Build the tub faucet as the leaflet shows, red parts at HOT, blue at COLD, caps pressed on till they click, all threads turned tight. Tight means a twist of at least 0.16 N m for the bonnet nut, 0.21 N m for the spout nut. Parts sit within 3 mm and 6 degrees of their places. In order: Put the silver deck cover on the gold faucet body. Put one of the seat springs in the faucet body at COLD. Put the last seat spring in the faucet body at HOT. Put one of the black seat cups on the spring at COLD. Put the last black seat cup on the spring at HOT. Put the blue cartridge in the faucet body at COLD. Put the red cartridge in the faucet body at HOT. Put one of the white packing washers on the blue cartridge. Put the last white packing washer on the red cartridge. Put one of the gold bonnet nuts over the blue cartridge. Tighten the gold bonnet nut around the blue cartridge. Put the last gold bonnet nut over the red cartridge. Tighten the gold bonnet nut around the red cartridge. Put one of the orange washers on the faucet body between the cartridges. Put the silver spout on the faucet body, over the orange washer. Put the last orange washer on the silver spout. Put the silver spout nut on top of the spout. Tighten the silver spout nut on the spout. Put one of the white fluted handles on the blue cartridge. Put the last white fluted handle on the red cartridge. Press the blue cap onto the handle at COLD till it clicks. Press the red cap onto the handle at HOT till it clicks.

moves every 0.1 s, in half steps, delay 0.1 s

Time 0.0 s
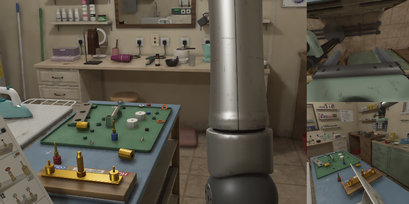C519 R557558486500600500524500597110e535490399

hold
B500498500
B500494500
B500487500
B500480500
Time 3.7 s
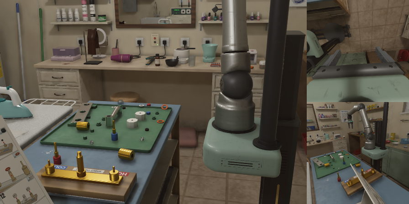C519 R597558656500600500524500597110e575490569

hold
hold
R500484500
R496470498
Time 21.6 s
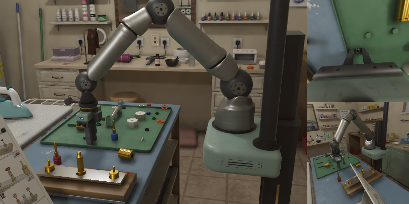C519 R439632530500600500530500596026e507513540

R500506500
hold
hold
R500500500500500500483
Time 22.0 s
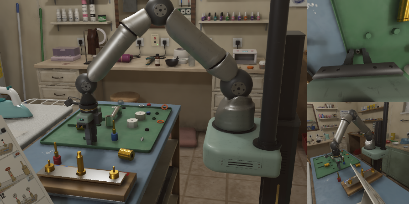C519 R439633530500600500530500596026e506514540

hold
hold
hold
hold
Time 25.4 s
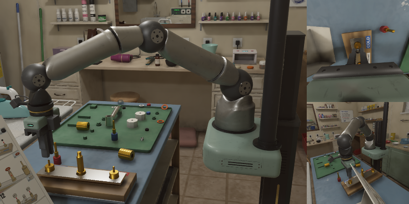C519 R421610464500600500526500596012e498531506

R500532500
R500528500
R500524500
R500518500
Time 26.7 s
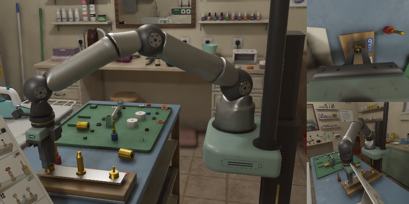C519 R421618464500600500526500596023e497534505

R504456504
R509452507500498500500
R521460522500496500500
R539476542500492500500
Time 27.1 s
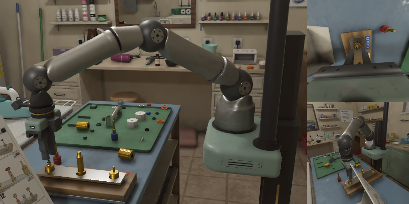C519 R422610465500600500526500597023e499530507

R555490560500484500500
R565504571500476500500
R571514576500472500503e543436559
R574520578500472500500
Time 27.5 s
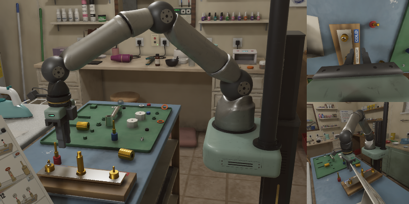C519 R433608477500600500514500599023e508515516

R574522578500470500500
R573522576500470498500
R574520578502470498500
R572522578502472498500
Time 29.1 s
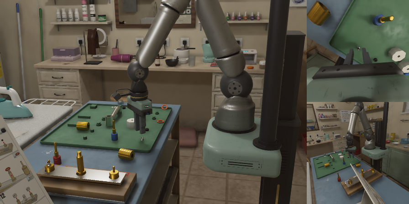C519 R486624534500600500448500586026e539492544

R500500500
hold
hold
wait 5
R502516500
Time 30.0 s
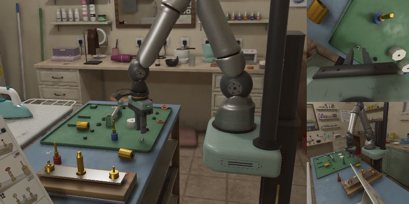C519 R486624534500600500449500586026e539492544

R502530502
R502534502
R502528500
R500520500
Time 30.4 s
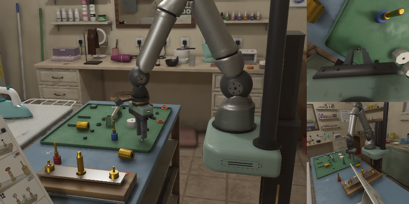C519 R487630535500600500449500586026e534494545

R500514500
R500510500
R500506500
hold
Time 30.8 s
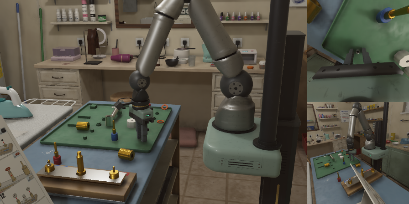C519 R487632535500600500449500586026e531495545

hold
R500500500500500500483
hold
hold
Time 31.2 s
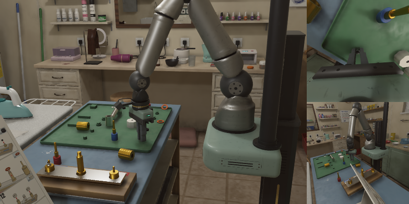C519 R487633535500600500449500586013e531496545

hold
R500500500500500500496
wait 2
R500486500
R500472498
R498466482
R494470462500496500500
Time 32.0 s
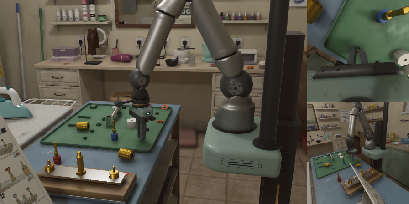C519 R487630534500600500449500586013e534494545

R487472439500492500500
R482472419500488500500
R481474406500484500500
R478476402500482500500
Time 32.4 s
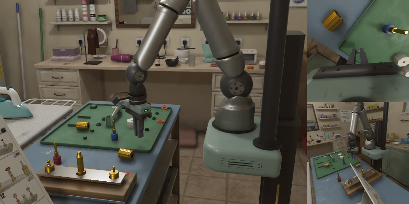C519 R484623522500600500444500583013e536492540

R478478402500480500500
R480478400500480500500
R480476400500480500500
R480478402500480500500
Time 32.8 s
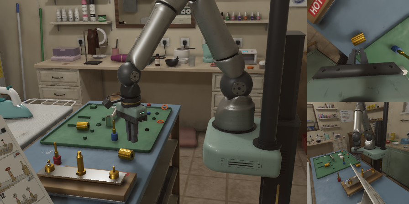C519 R480618500500600501432499574013e533494533

R478478402498480500500
R478478402498482500500
R480478400500482500500
R480480402500482500500
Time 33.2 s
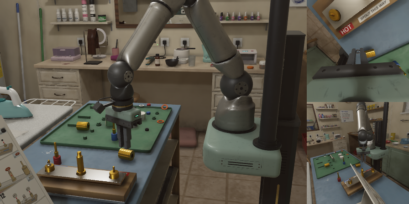C519 R475613478500600500422500563013e528497526

R482484412500484500500
R483488423498488500500
R487496441498494500500
R491500461500496500500
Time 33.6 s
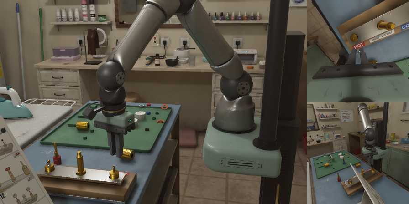C519 R471609459500600500415500553013e521503517

R495504478
R499506488
R499506494
hold
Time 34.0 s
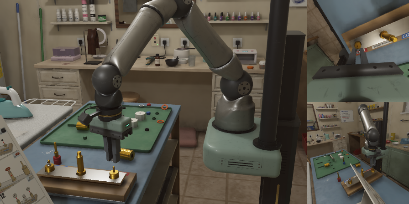C519 R470610453500600500414500552013e519506514

hold
hold
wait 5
R498512500
R498526500
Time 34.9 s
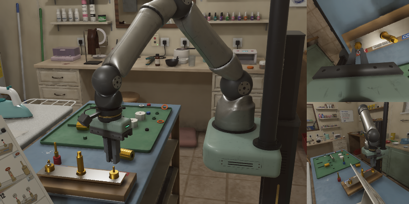C519 R470610452500600500414500552013e518506514

R500532500
R500530502
R500522500
R500516500
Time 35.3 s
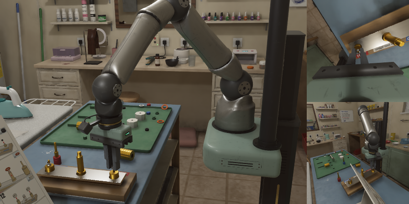C519 R470616452500600500414500552013e516508512

hold
hold
R500500500
hold
hold
R500500500500500500510
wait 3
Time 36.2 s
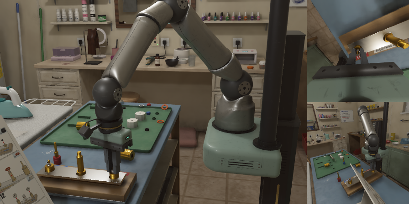C519 R470618452500600500414500552013e515509512

hold
hold
R500492500
R500474500
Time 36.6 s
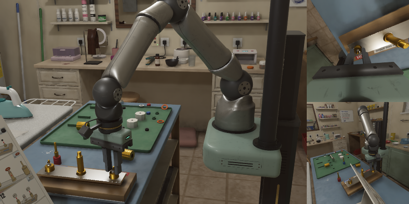C519 R470618452500600500414500552023e515509512

R502462504
R503464510e512484519
R505474526
R508488549
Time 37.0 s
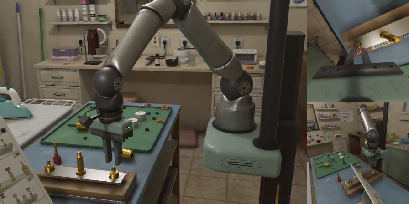C519 R470611454500600500414500552023e518506514

R515498575500502500500
R519506592
R522510602500502500505
R522514604
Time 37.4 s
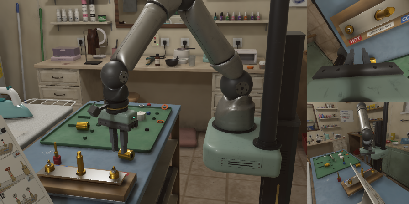C519 R474611471500600500415500553023e524500523

R520516604
R520516604500502500500
R523516606
R523516606
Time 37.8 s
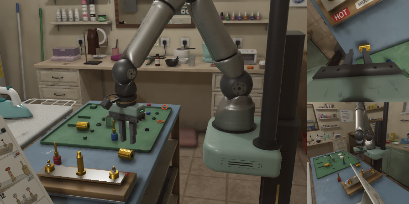C519 R478614494500600500416500554028e532495532

R520514604500502498500
R520514604
R522516604502502500500
R522516604
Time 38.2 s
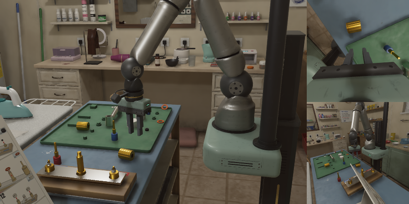C519 R483618518500600499416500555028e538492540

R522516604500502500500
R521516606
R520514600502502500500
R519512590502502500500
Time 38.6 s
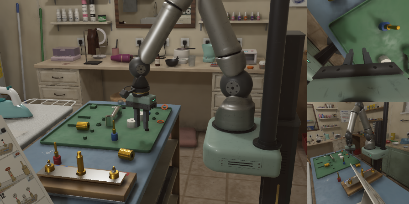C519 R488621541500600499417500556028e542491547

R515510573
R510508553
R508506535
R505504522
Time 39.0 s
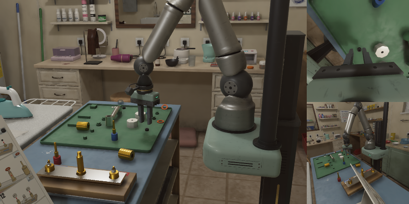C519 R490623555500600500417500556028e543491553

R501502512
hold
hold
hold
hold
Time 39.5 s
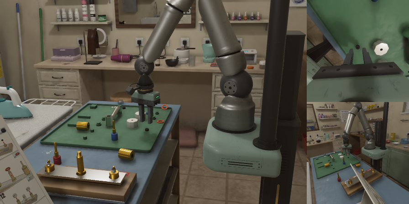C519 R491624557500600500417500556028e543491554

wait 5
R502514500
R502530502
R500534502
R500530502
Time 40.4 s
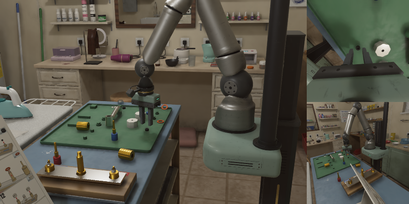C519 R491627557500600500417500556028e541493555

R502522500
R500514500
R500508500
R500504500
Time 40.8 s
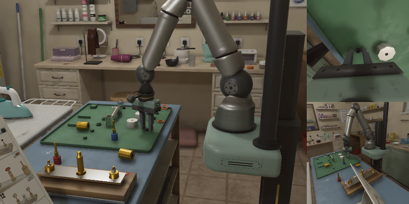C519 R491632558500600500417500556028e536495557

R500502500
hold
hold
R500500500500500500483
hold
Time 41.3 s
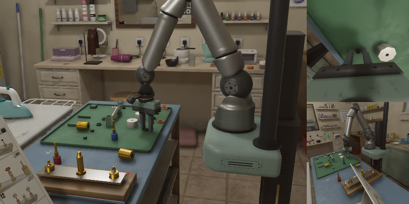C519 R491633558500600500417500556028e536495557

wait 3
R500500500500500500496
R500500500500500500505
hold
hold
R500484500
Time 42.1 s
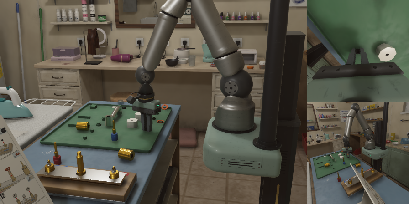C519 R491633558500600500417500556014e536495557

R498470496
R486466482
R472472465
R455474443
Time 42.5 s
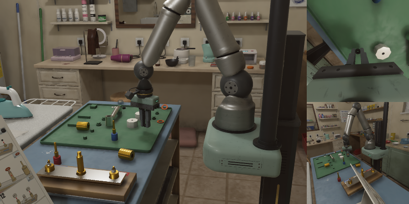C519 R489627555500600500417500556014e539493555

R443476424
R438480415
R435482413
R433482413
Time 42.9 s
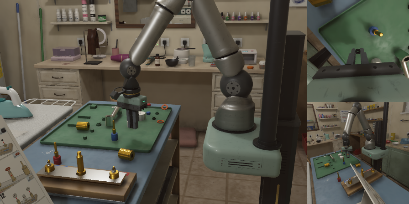C519 R477622538500600500417500556014e535494549

R433484413
R433484413
R433482413
R433482413500502500500
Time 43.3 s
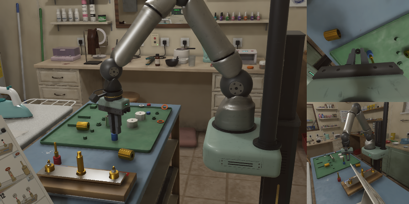C519 R462618519500600500417500556014e526498543

R434482415
R433484413
R433484413
R433484413e452542465
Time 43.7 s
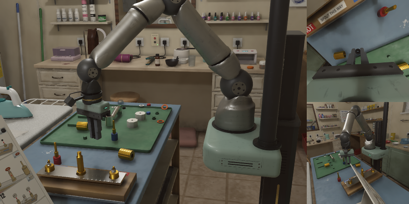C519 R448614500501600501418500557014e516505536

R435482413e453548463
R433484413
R435484413
R438488421
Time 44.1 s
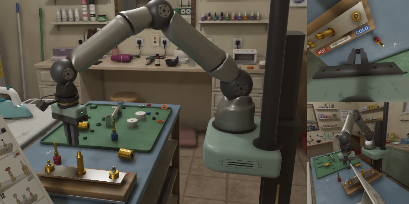C519 R433610481501600501418500557014e505516526

R445492430498502502500
R457498447
R471502461
R483506478
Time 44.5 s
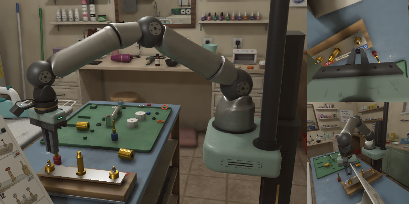C519 R423609467500600500418500558014e497529515

R491508489
R496504496
hold
hold
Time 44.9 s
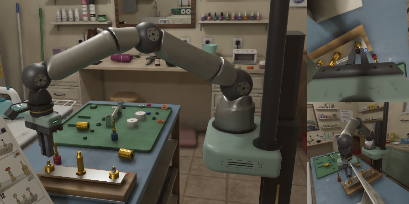C519 R421610464500600500418500558014e495533512

R500500500
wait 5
R500510500
R500520500
R500524500
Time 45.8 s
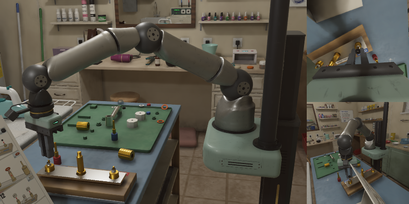C519 R421611464500600500418500558014e495533512

R500520500
R500514500
R500510500
hold
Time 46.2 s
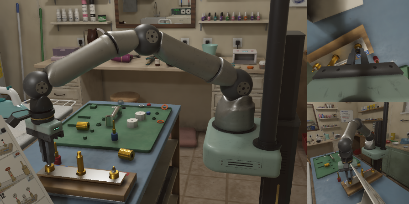C519 R421616464500600500418500558014e494534512

hold
hold
R500500500500500500511
hold
hold
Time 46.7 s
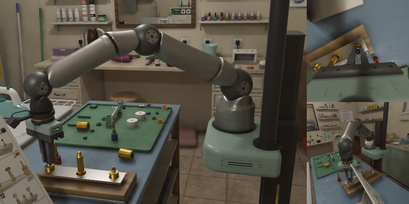C519 R421616464500600500418500558016e494534512

hold
R500492500
R500476500
R503468508
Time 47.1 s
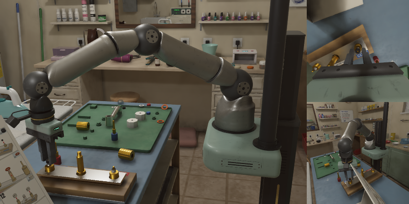C519 R421614464500600500418500558025e494534512

R507472523
R512482547
R516490571
R523496590
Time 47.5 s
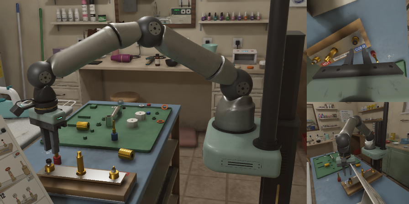C519 R423609472500600500418500558025e497528516

R526500600
R526502602
R524504604
R524506604502502500503
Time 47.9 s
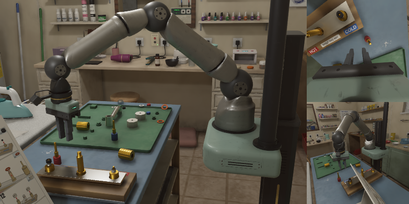C519 R428609494500600500418500558025e503518529

R526506604
R526504604500502498500
R526504604
R526506602
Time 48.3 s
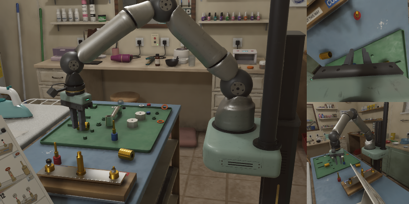C519 R434611517500600500419500559025e509511541

R526506602500502500500
R526506604
R524504604
R526506604
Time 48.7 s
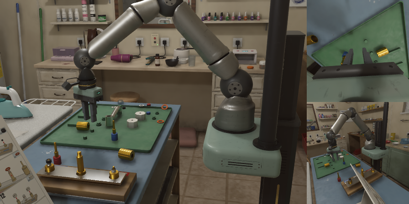C519 R439612539500600500420500560028e515507551

R526506604500502500500
R526504604e524496548
R526506604
R524506604502502500500
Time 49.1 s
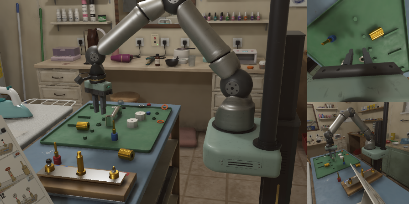C519 R445613562500600499420500560028e520505560

R526506602
R526506602
R526506604500502500500
R524506604
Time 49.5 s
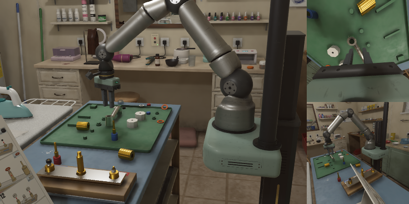C519 R451614585500600500421500561028e524506569

R526504604
R526506602
R526508602500502500500
R524514598
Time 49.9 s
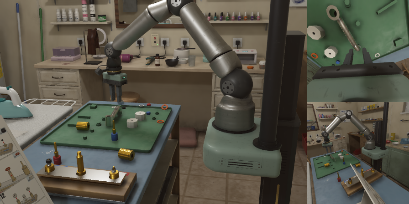C519 R456616608500600500421500562028e528509579

R522520586
R516524567
R511526543
R505524524
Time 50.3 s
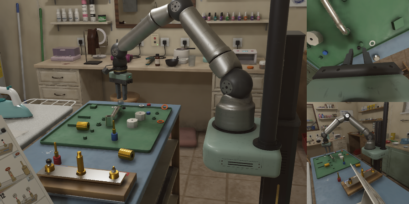C519 R460620625500600500422500562028e529514588

R501518510
R500512502
R500504500
hold
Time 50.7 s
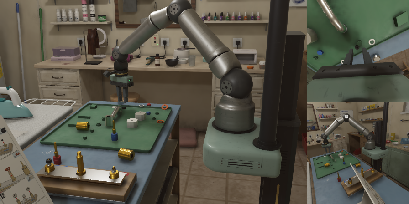C519 R461624627500600500422500562028e528517590

hold
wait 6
R502508500500506500500
R502516500500514500500
R502520500500520500500
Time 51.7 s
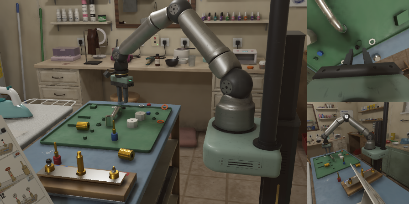C519 R461625627500600500424500565028e528517590

R504520500500522500500
R504522498500516500500
R502524498500508500500
R500520500
